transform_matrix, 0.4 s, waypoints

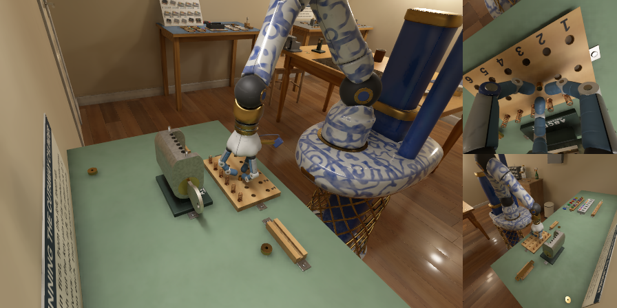R 426 -31 34, 0 0 -100, 84 54 0, 18, tips 0 -18 133, 15 9 133, -15 9 132. Base. Camera 767 443 514, -44 -69 -58, -87 49 7
matrix: -0.542 0.840 -0.004 0.426 0.840 0.542 0.001 -0.031 0.003 -0.003 -1.000 0.034; gripper: 0.018; thumb: 0.000 -0.018 0.133; index: 0.015 0.009 0.133; middle: -0.015 0.009 0.132
base: 0.000 0.000 0.000

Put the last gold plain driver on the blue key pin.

matrix: -0.544 0.839 -0.004 0.426 0.839 0.544 0.001 -0.031 0.003 -0.002 -1.000 0.017; gripper: 0.019; index: 0.014 0.008 0.133
